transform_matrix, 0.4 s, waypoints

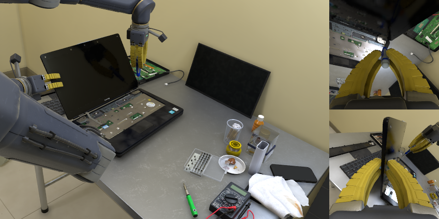R 487 269 899, 89 35 -28, 45 -76 47, 10. L 819 206 904, 4 0 -100, 84 54 4, 11. Camera 19 -612 1428, 65 53 -54, 68 -72 11
right matrix: 0.047 0.451 0.891 0.487 0.552 -0.756 0.353 0.269 0.833 0.475 -0.285 0.899; gripper: 0.010
left matrix: -0.543 0.838 0.044 0.819 0.839 0.544 0.005 0.206 -0.020 0.040 -0.999 0.904; gripper: 0.011

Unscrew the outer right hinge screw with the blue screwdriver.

right matrix: 0.044 0.465 0.884 0.488 0.551 -0.750 0.367 0.268 0.833 0.471 -0.289 0.900; gripper: 0.007
left matrix: 0.366 0.929 0.045 0.819 0.930 -0.367 0.002 0.207 0.018 0.041 -0.999 0.905; gripper: 0.010
